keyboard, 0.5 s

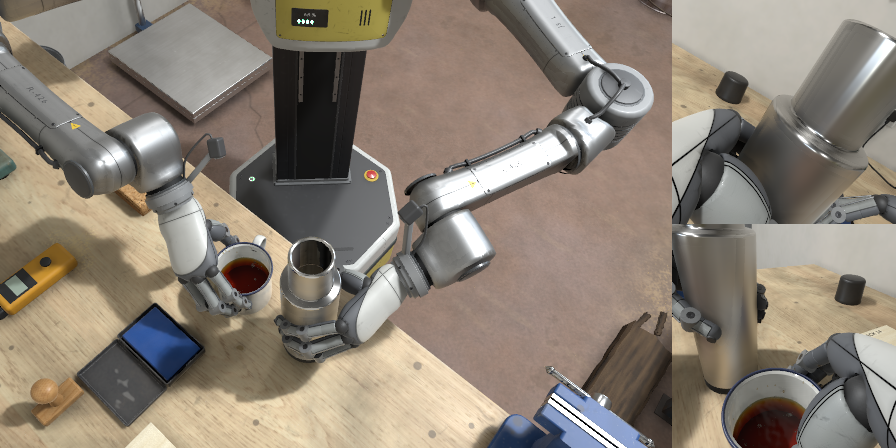R -90 752 380, 50 87 4, 6 0 -100, 74, tips 11 6 134, 25 97 136, 6 96 135, -11 92 131. L -7 694 311, -87 42 24, 26 -1 97, 51, tips 13 -16 133, 26 -81 134, 7 -86 135, -10 -92 131. Camera 806, 6 84 54, 100 -7 0

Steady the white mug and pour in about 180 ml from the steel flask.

R> x15 L> x15
